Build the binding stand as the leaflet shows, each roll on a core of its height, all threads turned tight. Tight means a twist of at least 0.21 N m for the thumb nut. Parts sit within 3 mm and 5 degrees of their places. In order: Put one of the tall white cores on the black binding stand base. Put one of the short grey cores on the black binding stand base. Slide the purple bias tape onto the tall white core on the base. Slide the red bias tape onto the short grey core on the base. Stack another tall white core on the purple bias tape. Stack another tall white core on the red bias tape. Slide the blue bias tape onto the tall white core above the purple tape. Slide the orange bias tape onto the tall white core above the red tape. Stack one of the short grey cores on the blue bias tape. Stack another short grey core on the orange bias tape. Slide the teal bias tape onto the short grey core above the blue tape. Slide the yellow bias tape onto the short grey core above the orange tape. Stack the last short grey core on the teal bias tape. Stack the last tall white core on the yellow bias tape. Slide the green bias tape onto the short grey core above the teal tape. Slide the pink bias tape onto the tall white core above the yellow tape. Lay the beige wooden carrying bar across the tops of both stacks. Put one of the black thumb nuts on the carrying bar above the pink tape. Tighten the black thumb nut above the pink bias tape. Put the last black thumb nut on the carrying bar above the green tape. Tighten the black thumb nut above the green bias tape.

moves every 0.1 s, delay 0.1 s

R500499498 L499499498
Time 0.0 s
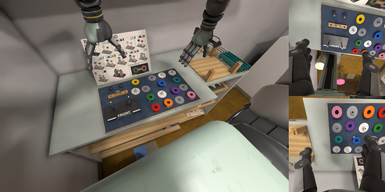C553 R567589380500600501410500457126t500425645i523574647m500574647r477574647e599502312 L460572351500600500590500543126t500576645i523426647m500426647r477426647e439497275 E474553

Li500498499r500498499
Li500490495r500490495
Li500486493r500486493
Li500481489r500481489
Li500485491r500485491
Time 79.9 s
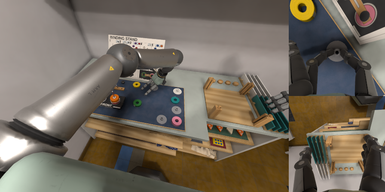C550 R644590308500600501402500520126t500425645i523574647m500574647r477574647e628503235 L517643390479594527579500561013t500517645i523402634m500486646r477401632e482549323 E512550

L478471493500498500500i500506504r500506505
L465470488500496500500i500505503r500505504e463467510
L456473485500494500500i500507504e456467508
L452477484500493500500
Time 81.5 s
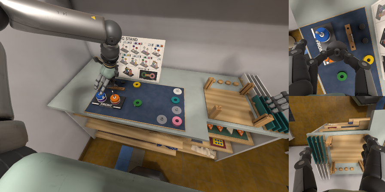C550 R644590308500600501402500520126t500425645i523574647m500574647r477574647e628503235 L446612367471594519553500585012t500516645i523421645m500486646r477411640e411513316 E512550

L466499489500495500500
L477500492500497501500
L490500496
L498499498
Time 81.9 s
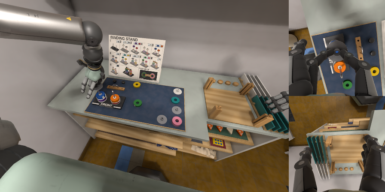C550 R645590308500600501402500520126t500425645i523574647m500574647r477574647e629503235 L430612362470594517547499588012t500516645i523421645m500486646r477411640e399515310 E512550

hold
hold
L499502499
L499505499
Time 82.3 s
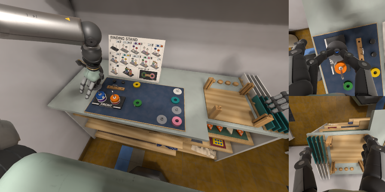C550 R644590308500600501402500520126t500425645i523574647m500574647r477574647e628503235 L430612362469594516547500588012t500516645i523421645m500486646r477411640e398515309 E512550

L499507499
L500509499
L500514499
L500519499
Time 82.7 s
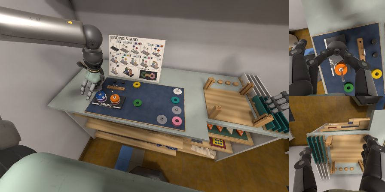C550 R644590308500600501402500520126t500425645i523574647m500574647r477574647e629503235 L430615362469594516547500589012t500516645i523421645m500486646r477411640e399516311 E512550

L499523499e504509507
L499524499e505510508
L500518499500500499500e503509506
L500512499
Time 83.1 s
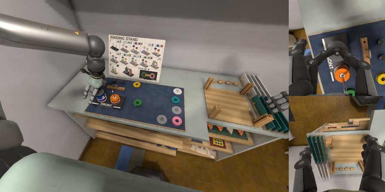C550 R644590308500600501402500520126t500425645i523574647m500574647r477574647e629503235 L430625362469594516546500589012t500516645i523421645m500486646r477411640e400520313 E512550

hold
hold
L499501499
hold
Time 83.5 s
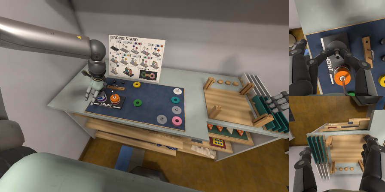C550 R644590308500600501402500520126t500425645i523574647m500574647r477574647e629503235 L430627362470594516546500589012t500516645i523421645m500486646r477411640e400522314 E512550

Lt500492497i500501500m500512495
Lt500497499m500504499
L499500499t500501500i500499500m500499500
Li500499500
L499500499t500501500
Lt500501500m500499500
L499498499t500503500m500497500
L499490499t500508500i500492496m500492500r500496497
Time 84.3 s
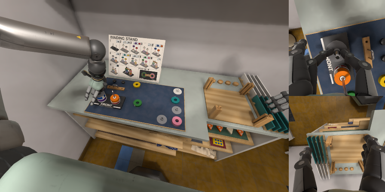C550 R644590308500600501402500520126t500425645i523574647m500574647r477574647e628503235 L430627362470594516546500589017t500518645i523421645m500484647r477411640e400522314 E512550

L500479499t500511500i500486492m500490500r500493495
L505470496i500486492m500491500r500493494
L512467494i500489492r500493494
L526473489500502501500i500491493e518481501
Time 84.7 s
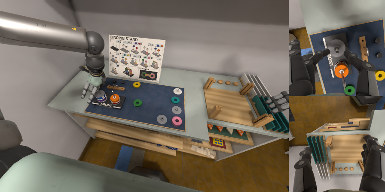C550 R644590308500600501402500520126t500425645i523574647m500574647r477574647e629503235 L432618361470594516547499589036t500528645i523407637m500474647r477405636e399518312 E512550

L538483484500504501500i500492493e532475504
L545492482500505500500i500494495e537479506
L547497481499505500500e536488509
L547499481499506500500e536494511
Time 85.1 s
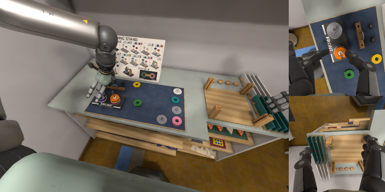C550 R644590308500600501402500520126t500425645i523574647m500574647r477574647e628503236 L449611355471594518552500586039t500529645i523399630m500472647r477406636e410509313 E512550

L546501481500506500500i500499499e536495510
L546505480500506499500e542493507
L545508481500506499500e546492504
L545511482500506500500e546498505
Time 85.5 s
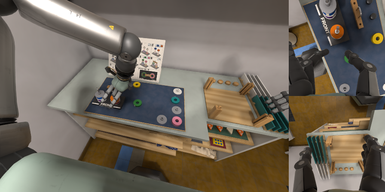C550 R644590308500600501402500520126t500425645i523574647m500574647r477574647e628503235 L470613347472594521559500581039t500529645i523398629m500472647r477406636e427506316 E512550

L545514482500506500500e544507507
L544516482499506499500e542511507
L543516482500506499500e542512505
L543516482500506499500e544513502
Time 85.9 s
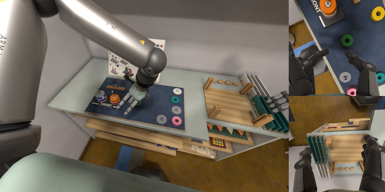C550 R644590308500600501402500520126t500425645i523574647m500574647r477574647e628503235 L490619339474594523566500575039t500529645i523397629m500472647r477406636e447507319 E512550

L544516482500506500500
L544516482500506500500
L543516482500506499500
L540515483500506499500
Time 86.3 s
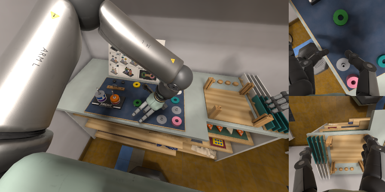C550 R644590308500600501402500520126t500425645i523574647m500574647r477574647e628503235 L510627331476594525573501568039t500529645i523397629m500472647r477406636e467513319 E512550

L536514485500505499500
L527510489500504499500
L518506492
L508502496501501500500
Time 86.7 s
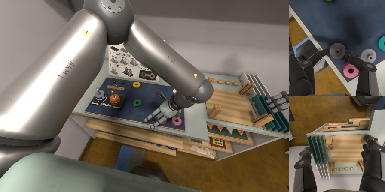C550 R644590309500600501402500520126t500425645i523574647m500574647r477574647e628503236 L524633326478594526577500563039t500529645i523397629m500472647r477406636e481519316 E512550

hold
hold
hold
hold
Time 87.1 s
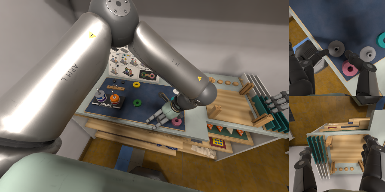C550 R644590309500600501402500520126t500425645i523574647m500574647r477574647e628503236 L526633325478594527578500563039t500529645i523397629m500472647r477406636e484520315 E512550

L499505499t500497500m500504500r500492493
L498511499t500495500m500505500
L498515499m500505500e505509501
L498517500t500495500m500505500e505510501
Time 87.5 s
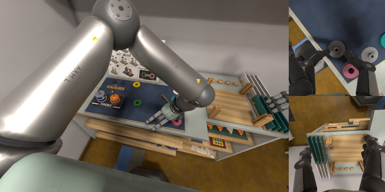C550 R644590309500600501402500520126t500425645i523574647m500574647r477574647e628503235 L526637325478594527578500563032t500526645i523397629m500477647r477402633e485523315 E512550

L498515500t500495500m500505500e505510501
L499510499t500495500m500505500
L499505499t500495500m500505500
L499503499t500495500m500505500
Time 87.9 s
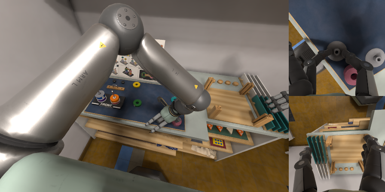C550 R644590308500600501402500520126t500425645i523574647m500574647r477574647e628503235 L526642325478594527578500563022t500521645i523397629m500482647r477401633e486525315 E512550

Lt500496500m500505500
L499501499t500496500m500505500
L499500499t500499500m500503499
Lt500495498i500503503m500509496r500498498
Lt500491496i500506505m500514493r500501501
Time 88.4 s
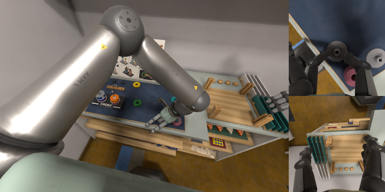C550 R644590309500600501402500520126t500425645i523574647m500574647r477574647e628503236 L526643325478594527578500563015t500518645i523397629m500485647r477401633e486526316 E512550

L499498499t500490496i500506505m500516493r500504504
L497489500t500490496i500506505r500506504
L493478502i500506505r500506504
L481471507500501499500i500507505r500507504
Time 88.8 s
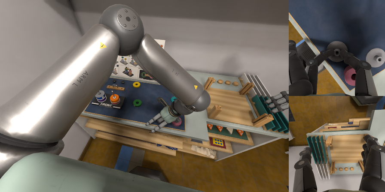C550 R644590308500600501402500520126t500425645i523574647m500574647r477574647e628503235 L525641325478594527578500563013t500517644i523403634m500487646r477406636e486525315 E512550

L468469512i500507505r500507504
L459471517500501500500r500507504
L455475518i500504503r500507504
L455477518499501500500r500507504e455479502
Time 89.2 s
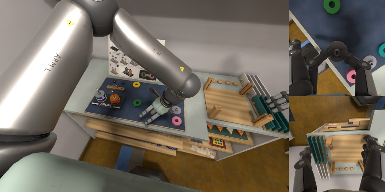C550 R644590309500600501402500520126t500425645i523574647m500574647r477574647e628503236 L513629331479594527579499562012t500517644i523411640m500486646r477414641e471514318 E512550

L455477518499502500500i500501500
L455478518
L454479519500501501500
L454481519500501500500
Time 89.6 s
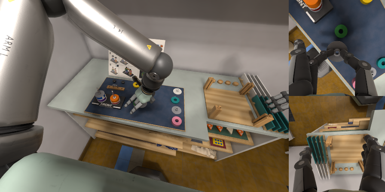C550 R644590308500600501402500520126t500425645i523574647m500574647r477574647e628503235 L494619339480594527580500560012t500517644i523415643m500486646r477421645e449506318 E512550

L453484519500501500500e454491491
L452489520500501500500
L452493520500501500500
L453497519501501501500
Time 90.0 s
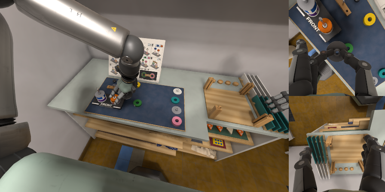C550 R644590308500600501402500520126t500425645i523574647m500574647r477574647e628503235 L473612348481594527581500558012t500517644i523417644m500486646r477421645e427502314 E512550

L457499517501501501500e460514495
L468499513500501500500e468515497
L478500509500501500500
L489499504
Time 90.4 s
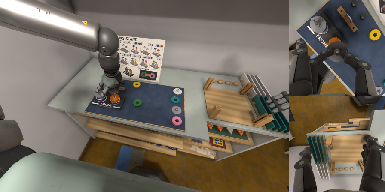C550 R644590308500600501402500520126t500425645i523574647m500574647r477574647e629503235 L456611356481594527582500557012t500517644i523417644m500486646r477421645e410507311 E512550

hold
hold
hold
L499502499
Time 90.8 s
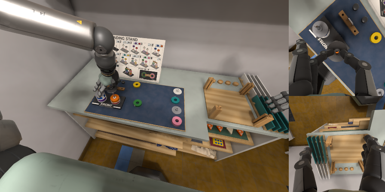C550 R644590308500600501402500520126t500425645i523574647m500574647r477574647e628503235 L453611357481594528583500556012t500517644i523417644m500486646r477421645e408507311 E512550

L499505499
L499507499
L500510499
L500516499
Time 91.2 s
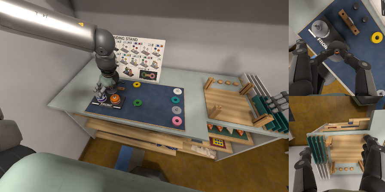C550 R644590308500600501402500520126t500425645i523574647m500574647r477574647e629503235 L453614357481594528582500557012t500517644i523417644m500486646r477421645e408509312 E512550

L499522499e501518511
L499527499e499526514
L499528499
L499521499
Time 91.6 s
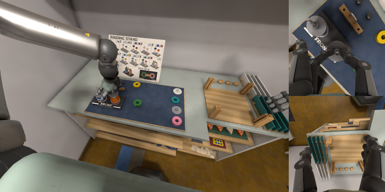C550 R644590308500600501402500520126t500425645i523574647m500574647r477574647e628503235 L453623357481594528582500557012t500517644i523417644m500486646r477421645e408515316 E512550

L499512499e499513506
L500505499
L499501499
hold
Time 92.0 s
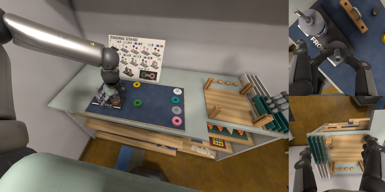C550 R644590308500600501402500520126t500425645i523574647m500574647r477574647e629503235 L453630357481594528582500557012t500517644i523417644m500486646r477421645e408521318 E512550

hold
Lt500493497i500495497m500511496
Lt500497499i500498499m500504499
L499499499t500501500i500501500m500499500
Li500501500
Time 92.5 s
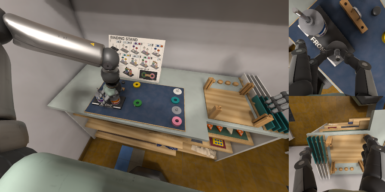C550 R644590308500600501402500520126t500425645i523574647m500574647r477574647e629503235 L453630357481594528582500557013t500517644i523416643m500486646r477421645e408521318 E512550

Lt500501500
L500498500t500501500i500499500m500499500
L502490499t500504500i500495497m500496500r500494497
L507481499t500508500i500491494m500491500r500488493
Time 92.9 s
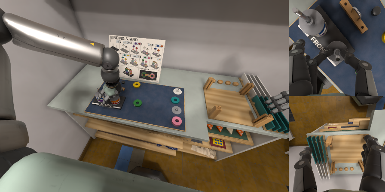C550 R644590308500600501402500520126t500425645i523574647m500574647r477574647e629503235 L453629357481594528582500557017t500519644i523417643m500484646r477421645e408521318 E512550

L522481500500501500500t500510500i500487491m500489500r500486492
L537487500500502500500t500512500i500488492m500489500r500487491
L548495501500503500500t500512500i500490492m500489500r500489492
L553501501500504500500t500512500i500494495m500489500r500496496
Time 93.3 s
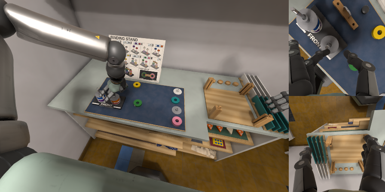C550 R644590308500600501402500520126t500425645i523574647m500574647r477574647e629503236 L463622357481594528583500555037t500528645i523404635m500473647r477406636e416517320 E512550

L554504501500504500500t500512500m500489500r500496496e552502511
L554505501500504500500t500513500i500496496m500488500r500495495e552504508
L552506500501503499500t500511500m500489500e549507506
L553507500501503499500i500498498
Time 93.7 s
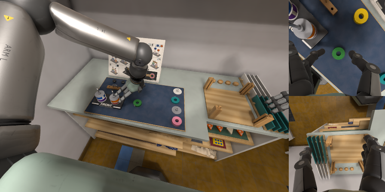C550 R644590308500600501402500520126t500425645i523574647m500574647r477574647e628503235 L486624358482594529586501550063t500541645i523399631m500460647r477401632e437517324 E512550

L552506501500504500500i500498498
L552507501500504500500
L553507501500504499500
L552506500501504499500
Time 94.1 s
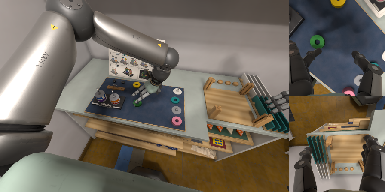C550 R644590308500600501402500520126t500425645i523574647m500574647r477574647e628503235 L510627359484594530589501546077t500548645i523401633m500453647r477398629e459522325 E512550

L552506500501504499500i500497498
L552506501501504499500
L550506501500504500500i500496496
L545506500500504500500
